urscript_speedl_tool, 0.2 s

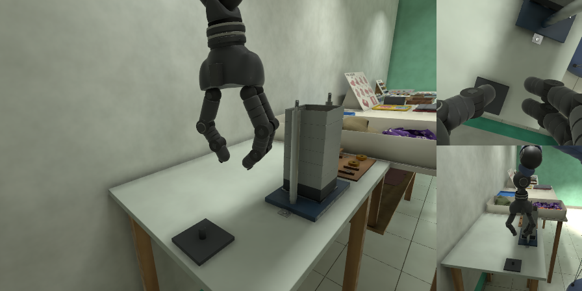R 26 130 377, 5 100 1, 85 -4 -52, 34, tips 0 -29 177, 15 28 178, -15 27 178. Camera 286, -2 29 96, 100 6 0

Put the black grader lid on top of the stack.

speedl(in_tool([-0.161, -0.113, 0.127, -0.01, -0.07, -0.38]), a=5)
rq_move(205)
set_thumb([0.000, -0.002, 0.000])
set_index([0.000, -0.002, 0.000])
set_middle([0.000, -0.002, 0.000])
